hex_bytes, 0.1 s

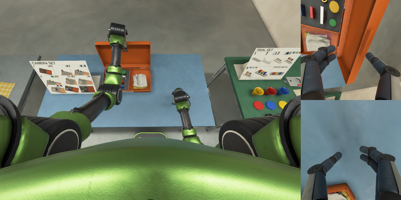R 205 881 348, 0 100 5, -23 5 -97, 44, tips 0 -31 146, 12 29 146, -12 30 147. L -192 636 689, -3 97 26, -17 -26 95, 74, tips 0 46 146, 12 -45 147, -12 -45 147. Base. Head 0 69. Camera 953, 0 93 36, 100 0 0

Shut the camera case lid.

800800800800800800A6780080080080080080080080080080A84A83480080080067F80080C800800800800800800800800800800800800
